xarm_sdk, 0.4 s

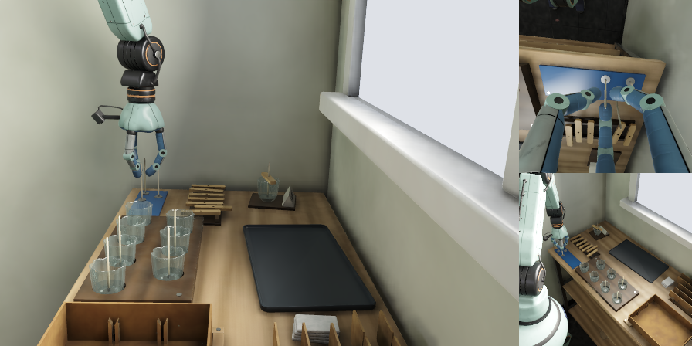R 292 318 77, -1 0 -100, 42 91 -1, 15, tips 0 -15 147, 14 8 146, -13 8 147. Base. Camera 475 -847 390, 6 96 -26, 100 -6 4
arm.set_servo_cartesian([291.7, 317.7, 77.2, -179.6, -0.4, 155.2])
arm.set_gripper_position(89)
arm.move_thumb(0.0, -15.3, 146.6)
arm.move_index(13.5, 7.8, 146.5)
arm.move_middle(-13.4, 7.7, 147.0)
base.move(0.0, 0.0, 0.0)

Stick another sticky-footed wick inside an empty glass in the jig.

arm.set_servo_cartesian([292.0, 318.0, 77.0, -179.7, -0.3, 155.2])
arm.set_gripper_position(27)
arm.move_thumb(0.0, -10.3, 146.6)
arm.move_index(9.5, 5.8, 146.5)
arm.move_middle(-8.4, 4.7, 147.0)
